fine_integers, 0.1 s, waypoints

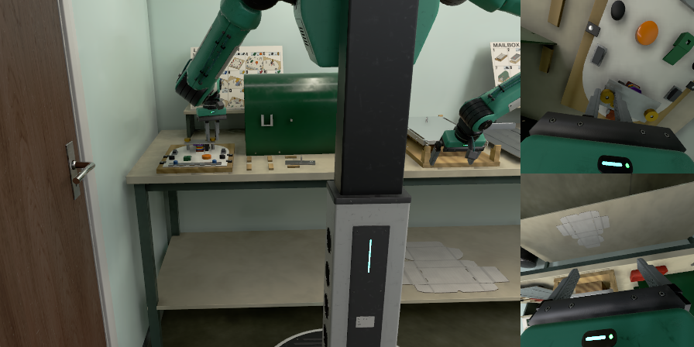R 200 -342 94, 59 0 -81, 0 100 0, 110. L 637 437 70, -1 0 -100, -29 96 0, 25. Base. Camera -1178 273 532, 95 -1 -32, -2 -100 -1
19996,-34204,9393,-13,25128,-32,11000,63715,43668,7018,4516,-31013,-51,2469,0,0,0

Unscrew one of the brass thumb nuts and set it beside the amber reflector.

20090,-34179,9374,-14,25126,-33,11000,63907,43501,7006,9121,-30027,-39,1415,6,-15,-5
